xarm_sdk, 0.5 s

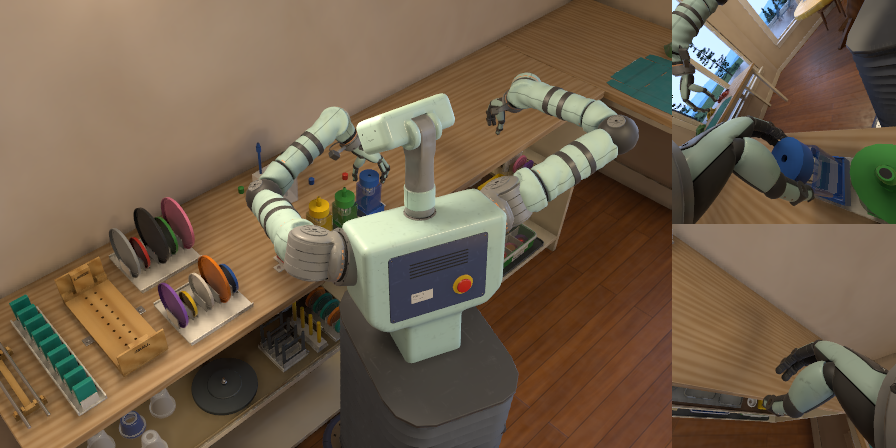R 484 -458 202, 1 0 -100, 99 -13 1, 30, tips 13 18 104, 20 61 105, 6 61 105. L 480 -71 131, 0 1 -100, 38 92 1, 61, tips 14 -2 105, 20 -75 105, 5 -75 105. Base. Camera -902 561 1361, 68 -26 -68, -36 -93 0
right.set_servo_cartesian([484.4, -458.4, 201.9, 179.7, -0.1, 82.5])
right.set_gripper_position(320)
right.move_thumb(13.1, 17.9, 104.4)
right.move_index(19.7, 61.0, 105.1)
right.move_middle(5.7, 60.6, 105.4)
left.set_servo_cartesian([479.7, -70.8, 130.8, 179.6, 0.0, 157.6])
left.set_gripper_position(641)
left.move_thumb(13.5, -1.6, 104.7)
left.move_index(20.4, -75.4, 105.4)
left.move_middle(5.3, -74.7, 105.2)
base.move(0.0, 0.0, 0.0)

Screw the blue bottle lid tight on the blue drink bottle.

right.set_servo_cartesian([484.1, -458.7, 202.0, 179.7, 0.0, 82.4])
right.set_gripper_position(318)
right.move_thumb(13.0, 18.1, 104.4)
right.move_index(19.6, 61.0, 105.0)
right.move_middle(5.7, 61.5, 105.5)
left.set_servo_cartesian([479.3, -70.8, 130.7, 179.6, 0.1, 215.6])
left.set_gripper_position(686)
left.move_thumb(12.8, 0.3, 104.6)
left.move_index(20.4, -77.9, 105.3)
left.move_middle(5.2, -77.4, 105.1)
